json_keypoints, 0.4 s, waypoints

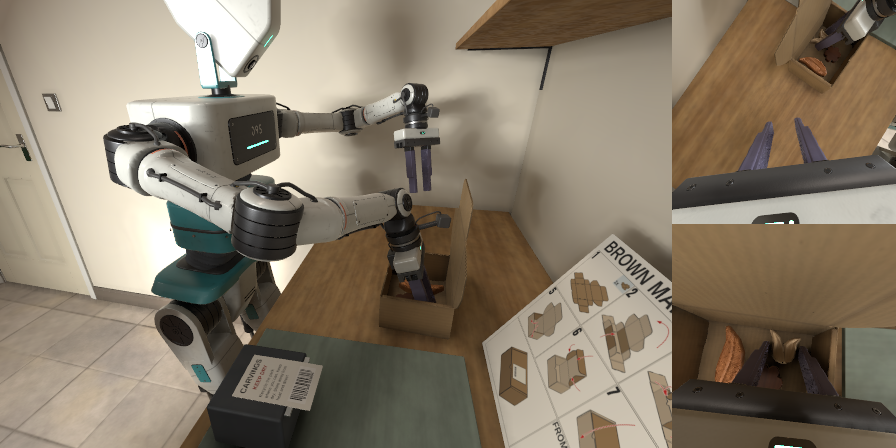R 572 -71 22, 37 0 -93, 0 -100 0, 55. L 520 246 202, 17 -24 -96, -73 -69 5, 40. Base. Camera 540 -683 493, -26 87 -41, 96 28 -1
{"right": {"points": [527.8, -71.9, 133.5, 572.2, -34.0, 22.2, 572.4, -108.8, 22.0]}, "left": {"points": [500.5, 275.0, 316.3, 498.7, 225.4, 203.0, 542.2, 266.6, 200.2]}, "base": [0.0, 0.0, 0.000]}

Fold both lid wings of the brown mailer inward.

{"right": {"points": [528.4, -72.8, 151.1, 573.0, -32.0, 39.9, 573.0, -112.2, 39.4]}, "left": {"points": [500.3, 275.8, 316.5, 498.4, 225.3, 203.7, 542.3, 266.0, 200.6]}, "base": [0.2, 0.0, 0.000]}
